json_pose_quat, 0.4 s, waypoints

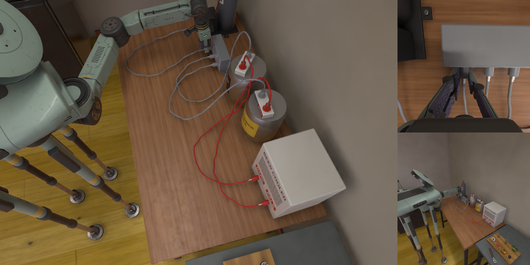R 859 102 44, 12 -5 -99, -34 -94 0, 17. Base. Camera 279 -677 1100, 24 36 -90, 82 -57 -1
{"arm": {"position": [0.859, 0.102, 0.044], "rotation": [0.012, 0.983, -0.174, 0.063], "gripper": 0.017}, "base": [0.000, 0.000, 0.000]}

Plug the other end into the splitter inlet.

{"arm": {"position": [0.872, 0.093, 0.046], "rotation": [0.017, 0.981, -0.177, 0.082], "gripper": 0.010}, "base": [0.000, 0.000, 0.001]}
